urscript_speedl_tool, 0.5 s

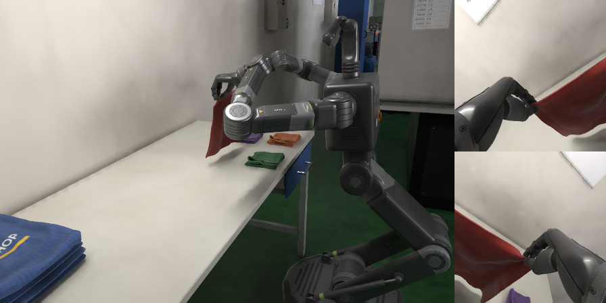R 48 300 1731, -43 89 19, -81 -46 36, 0, tips 15 39 124, 22 51 126, 5 51 125, -13 47 121, -27 49 110. L -43 299 1528, -42 89 19, 81 46 -36, 0, tips 18 -39 125, 22 -54 127, 7 -49 126, -13 -47 122, -28 -49 110. Base. Camera 1405, -1 33 94, 100 3 0

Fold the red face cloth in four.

speedl(in_tool([0.003, 0.006, 0.008, 0.01, 0.00, 0.00]), a=5) # right
rq_move(255) # right
set_thumb([0.000, 0.000, 0.000]) # right
set_index([0.000, 0.000, 0.000]) # right
set_middle([0.000, 0.000, 0.000]) # right
set_ring([0.000, 0.000, 0.000]) # right
set_little([0.000, 0.000, 0.000]) # right
speedl(in_tool([-0.003, -0.006, 0.009, -0.01, 0.00, 0.00]), a=5) # left
rq_move(255) # left
set_thumb([0.000, 0.000, 0.000]) # left
set_index([0.000, 0.000, 0.000]) # left
set_middle([0.000, 0.000, 0.000]) # left
set_ring([0.000, 0.000, 0.000]) # left
set_little([0.000, 0.000, 0.000]) # left
set_base([-0.050, -0.026, 0.000])
